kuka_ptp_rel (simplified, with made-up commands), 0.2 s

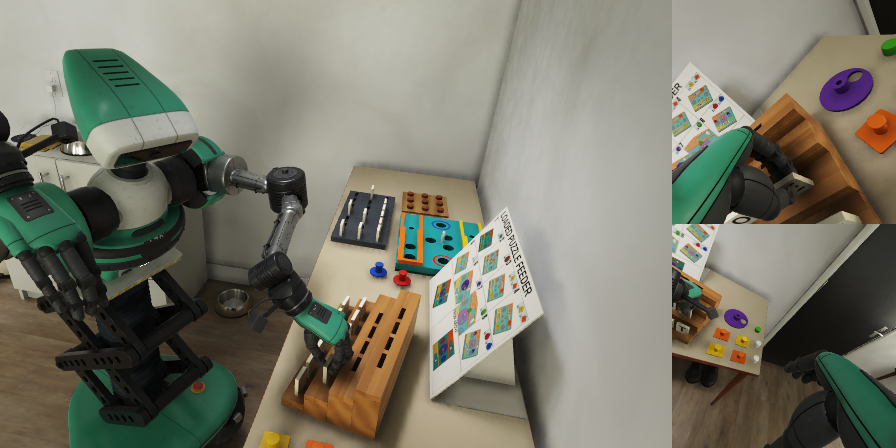R joints 32 115 24 107 113 -85 26, 437 -348 366, 0 0 -100, 100 0 0, 96, tips 15 -12 123, 21 106 124, 4 106 125, -13 107 122, -28 104 102. L joints 112 5 -95 70 54 -84 78, 669 -35 90, 7 12 -99, -97 -22 -9, 4, tips 14 -36 124, 24 -55 125, 6 -56 125, -10 -43 56, -22 -42 51. Torso joints 132. Base. Camera 972 -601 755, -42 77 -48, 86 51 7

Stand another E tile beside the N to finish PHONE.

L: PTP_REL {A1 0.04, A2 0.00, A3 0.04, A4 0.07, A5 0.01, A6 -0.08, A7 0.02}
L: GRIP(6.9)
L: SET_thumb({thumb_x -0.4, thumb_y 3.3, thumb_z 0.7})
L: SET_index({index_x 0.2, index_y -2.1, index_z 0.5})
L: SET_middle({middle_x 0.1, middle_y -2.0, middle_z 0.5})
